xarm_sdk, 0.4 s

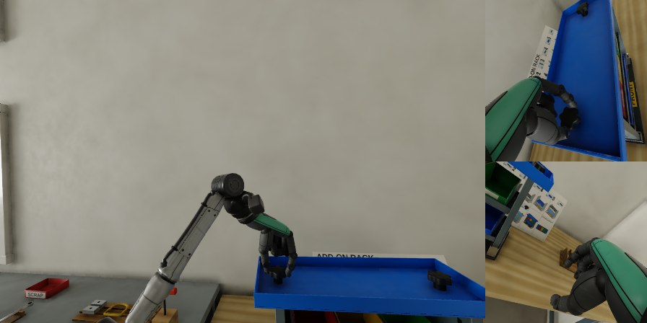R 472 -296 277, 33 5 -94, 93 13 34, 33, tips 15 14 125, 15 80 125, 6 43 74, -10 40 66, -21 39 60. L 570 224 362, 0 0 -100, -79 61 0, 9, tips 0 -30 124, 30 -64 126, 6 -45 70, -10 -42 62, -22 -41 56. Base. Head 30 -5. Camera 122 43 603, 87 50 1, 50 -87 -5
right.set_servo_cartesian([472.3, -296.1, 276.7, 160.3, -0.1, 97.8])
right.set_gripper_position(289)
right.move_thumb(15.0, 13.9, 124.8)
right.move_index(15.1, 79.7, 125.4)
right.move_middle(5.7, 43.4, 74.3)
right.move_ring(-9.7, 40.2, 65.9)
right.move_little(-21.1, 39.5, 59.7)
left.set_servo_cartesian([570.3, 224.3, 362.0, -180.0, 0.2, -127.9])
left.set_gripper_position(80)
left.move_thumb(0.0, -30.4, 124.3)
left.move_index(29.9, -64.1, 125.7)
left.move_middle(6.1, -44.7, 69.7)
left.move_ring(-9.8, -41.6, 62.2)
left.move_little(-22.0, -40.6, 55.6)
base.move(0.0, 0.0, 0.0)
head.move(30.0, -5.0)

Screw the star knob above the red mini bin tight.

right.set_servo_cartesian([472.8, -295.8, 276.7, 160.4, -0.1, 97.8])
right.set_gripper_position(291)
right.move_thumb(14.8, 13.8, 124.3)
right.move_index(15.5, 79.7, 124.8)
right.move_middle(6.2, 43.4, 74.0)
right.move_ring(-9.8, 40.2, 65.7)
right.move_little(-20.8, 39.5, 59.7)
left.set_servo_cartesian([571.5, 224.7, 361.5, -180.0, 0.2, -127.9])
left.set_gripper_position(109)
left.move_thumb(-4.0, -27.6, 124.4)
left.move_index(32.9, -67.5, 126.0)
left.move_middle(6.1, -44.7, 69.5)
left.move_ring(-9.8, -41.6, 62.3)
left.move_little(-21.8, -40.6, 55.6)
base.move(0.1, 0.1, 0.0)
head.move(30.0, -4.9)
